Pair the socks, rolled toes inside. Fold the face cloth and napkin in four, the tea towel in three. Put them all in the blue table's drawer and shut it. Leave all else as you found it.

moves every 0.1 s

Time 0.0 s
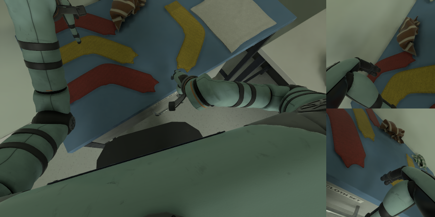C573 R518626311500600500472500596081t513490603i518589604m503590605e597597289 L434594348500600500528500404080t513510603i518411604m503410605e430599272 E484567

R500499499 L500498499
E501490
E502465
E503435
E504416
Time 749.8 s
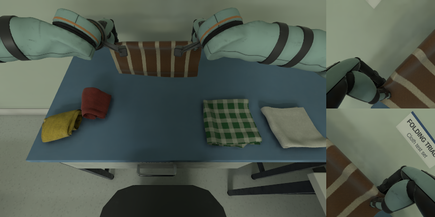C559 R525571355501593537501463593000t511528605i518540605m504541606e597544297 L463571356500593538500538407000t511471605i518461605m503460606e393531289 E500548

hold
R500499499
R500501499 L500501499
R500505500 L500505499e502502502
R500509500e500504500 L500509500e502503502
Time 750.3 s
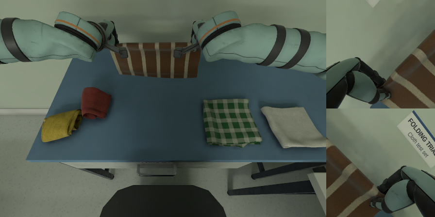C559 R525572355501593537501463593000t511528605i518540605m504541606e597545297 L462573356500593538500538407000t511471605i518461605m503460606e393531289 E500548

R501512500e501505499 L500512501
R501514500e501508499 L500514500
R500516500 L500515499
R500515499 L500515499
R501515498 L500515498
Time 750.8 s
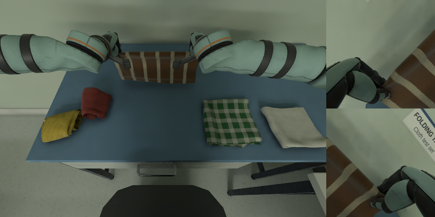C559 R525581356501593537501463593000t511528605i518540605m504541606e597549296 L462581356500593538500538407000t511471605i518460605m502459606e394536290 E500548

R501514495501499500500 L500515495
R500513491502499500500 L500513492501500500500
R500513489502500500500 L500512489502500500500
R500512488 L500512488
R500511488501500500500 L500511487501500500500
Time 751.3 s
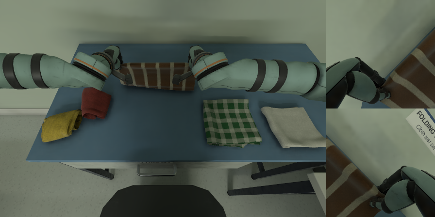C559 R525589352500592539501461592000t511528605i518540605m504541606e598555295 L462590352501592539500539408000t511471605i518460605m502460606e393541289 E500548

R500510487 L500510487
R501509486501500500500 L500510486501500500500
R501509485e502506498 L500509485e499505499
R500508485501500500500e501506498 L500508485501500500500
R500508485501500500500e501508497 L500507485
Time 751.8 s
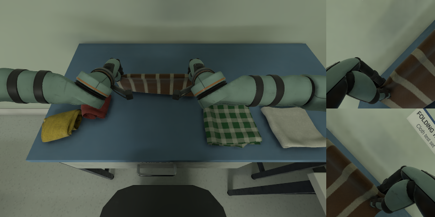C559 R525595344500591541501459591000t511528605i518540605m504541606e599559293 L462596345501591541500541409000t511471605i518460605m502460606e392545288 E500548

R500508485501500500500e501509497 L500508485501500501500
R500508485501500500500e500510497 L500509485
R500508485501500500500e500510497 L500508486501500500500
R500508485501500500500e500510496 L500509486
R500509485501500500500e500511496 L500509485502500500500
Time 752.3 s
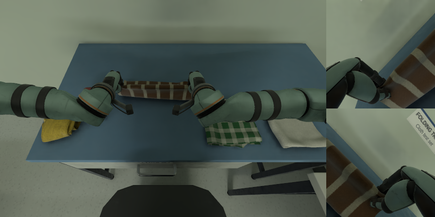C559 R525600336500590543501457590000t511528605i518540605m504541606e599565291 L462601337500590543499543410000t511471605i518460605m502460606e391550287 E500548

R501509486502500500500e500511496 L500509485
R501510485e500511496 L501509486501500500500
R500509485502500500500e499511495 L501509486501500500500
R500508485 L500509485502500500500
R500508485501500500500 L500508485502500500500
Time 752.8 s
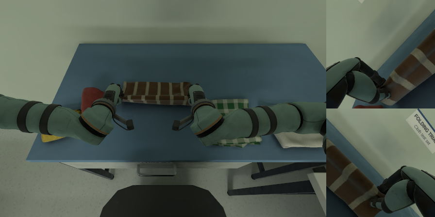C559 R525606329500589546501454589000t511528605i518540605m504541606e599572288 L462607330501589546499546411000t511471605i518461605m502460606e390557286 E500548

R500509485502500500500 L500508485502500500500
R500508485 L500508485
R500507485502500500500 L500508484502500500500
R500507485e499510495 L500507484e501512497
R500507485501500499500e498509496 L500507485502499500500e502510497
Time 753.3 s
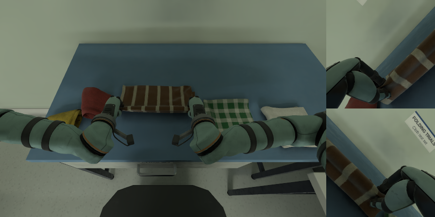C559 R525612320500587548501452587000t511528605i518540605m504541606e599579285 L462612321501587549500549413000t511471605i518461605m502460606e390564283 E500548

R500506485502500499500e499509495 L500506486e501511496
R500504488 L500504489501500500500
R500502492 L500502492
L500500496
R501500498
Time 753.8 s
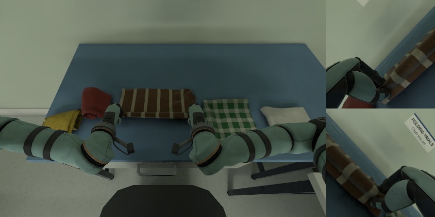C559 R525614316501587550500450587000t511528605i518540605m504541606e599583283 L462614317501587550500550413000t511471605i518461605m502460606e390568282 E500548

R501499499
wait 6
R501499500
hold
hold
hold
R500499498t504528487i497483491m500492495 L500499498t505471486i497516491m502509494
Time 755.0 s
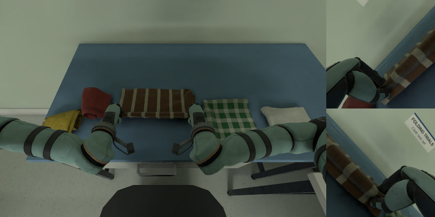C559 R525614317501587550501450587000t511528605i518540605m504541606e599583282 L462614317501587550500550413000t511471605i518461605m502460606e390568281 E500548

R500499497t503513495i499498498m499504498 Lt503487494i499501498m501497498
R501498497499500500500t501495499i500516501m499516500 L500499497499500501500t502506499i500484502m500484500
R501498496t501487500i500520501m500519501 L500498496t502514500i500483501m501480500
R500498496499500500500t501484500i500521499m500518500 L500498496499500500500t501517500i500478499m501481499
R500498496498500500500t500490500i500511499m500509499 L500498496499500500500t500511500i500487499m501490499
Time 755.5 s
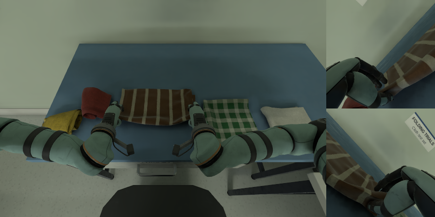C559 R525614315501587549501451587022t513522604i518556606m503557606e599583282 L462614316500587549500549413020t513478604i518446606m503443606e390569281 E500548

R500499495m500503499 L501498495498500500500t500504500i500494500
R500499495499500500500 L501498495
R500499496498500501500 L500499496499500500500
R500498496i500499500 L500499496498500500500t500499500m500501501
R500498496499500500500 L500499496
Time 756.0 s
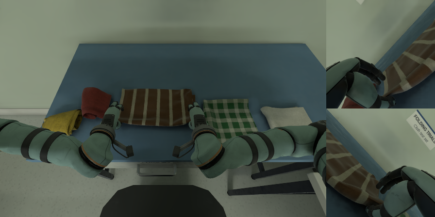C559 R525614313500589546501454589035t513516604i518563605m503563605e599584281 L462614314500589546500546411035t513485604i518437606m503437605e390569281 E500548

R500499496 L500498496499500500500
R500499497499500500500
R500498497 L501499497499500500500
R500498498
L500498499
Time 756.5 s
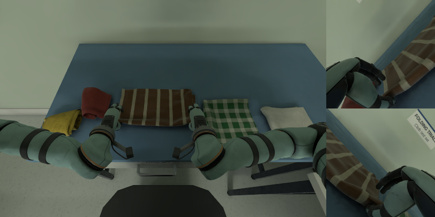C559 R525614312500590544501456590034t513515604i518562605m503563605e599585280 L462615312500590544500544410034t513484604i518437606m503438606e390570280 E500548

hold
hold
E502500
E514500
E538501
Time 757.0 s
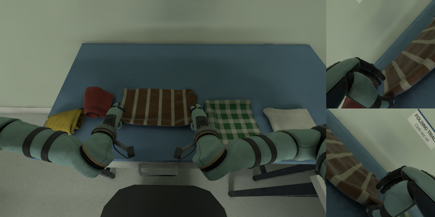C559 R528614311502590544504456590034t513515604i518562605m503563605e601585277 L465614314501590544497544410034t513484604i518437606m503438606e391569284 E502548

E568501
E598502
E624503
E643504
E654504
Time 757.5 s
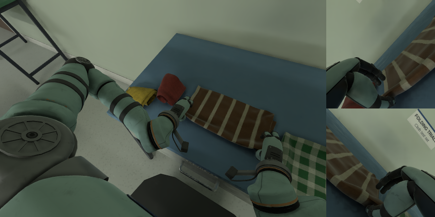C557 R568614282526590536554456572034t513515604i518562605m503563605e609586212 L518615319526590536447544428034t513484604i518437606m503438606e440570336 E537549

E656503
E649503
E633503
E610503
E580502
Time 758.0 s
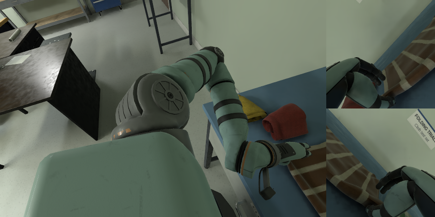C551 R585616226543590510587456520034t513515604i518562605m503563605e571588147 L571617287543590510413544479034t513484604i518437606m503438606e522572350 E577550

E546501
hold
hold
hold
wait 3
E499500
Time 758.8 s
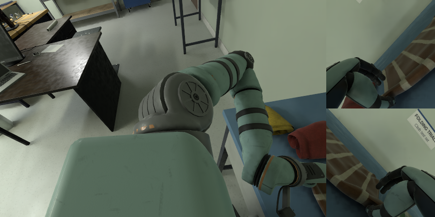C549 R583617212544590503589456506034t513515604i518562605m503563605e556588136 L579617275544590503410544494034t513484604i518437606m503438606e541572345 E586550

E487500
E463501
E432502
E401502
E375503
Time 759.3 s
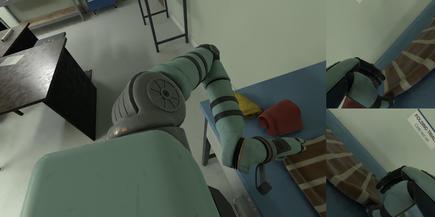C552 R585616234542590514585456528034t513515604i518562605m503563605e578587153 L565616294542590514415544472034t513484604i518437606m503438606e512571352 E572550

E356503
E346504
E345504
E352504
E367503
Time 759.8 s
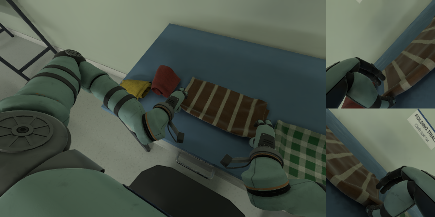C560 R561614291522590539544456578034t513515604i518562605m503563605e611585227 L507614322521590539456544422034t513484604i518437606m503438606e427569329 E529551

E391502
E421502
E454501
hold
hold
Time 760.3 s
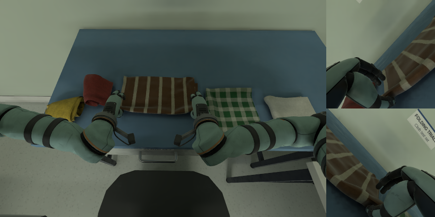C563 R526613313501590544502456590034t513515604i518562605m503563605e600584281 L463613314500590544499544410034t513484604i518437606m503438606e390568283 E501552

hold
hold
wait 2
B499500500
B490500500
B476500500
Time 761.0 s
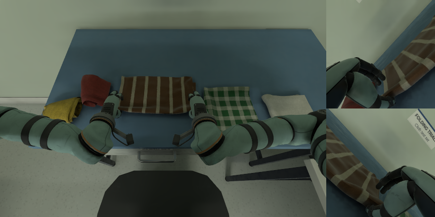C563 R525613313500590544501456590034t513515604i518562605m503563605e599584280 L462614313500590544500544410034t513484604i518437606m503438606e390568280 E500552

B464500500
B461501500
B468501500
B483500500
hold
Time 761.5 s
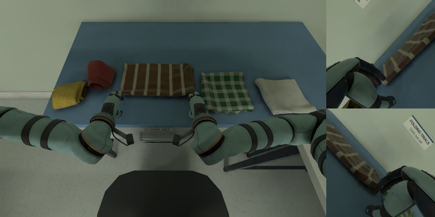C562 R525612315500589545501455589034t513515604i518562605m503563605e599585285 L462613316500589545500545411034t513484604i518437606m503438606e390569286 E500552

hold
hold
hold
hold
R500498497500500500500
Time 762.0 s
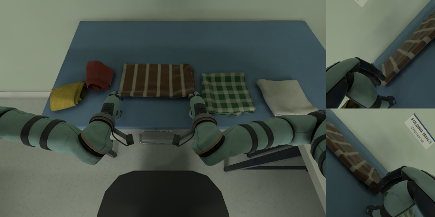C563 R525613313500590545501455590034t513515604i518562605m503563605e599584282 L462613314500590544500544410034t513484604i518437606m503438606e390568282 E500552

hold
hold
hold
hold
B497503500
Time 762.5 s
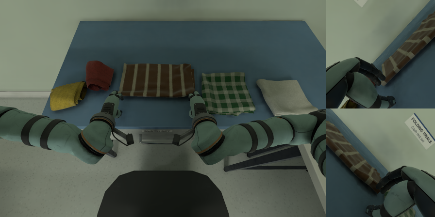C563 R525613313500590544501456590034t513515604i518562605m503563605e599584281 L462613314500590544500544410034t513484604i518437606m503438606e390568281 E500552

B492510500
B485519500
B479527500
B473535500
B468541499
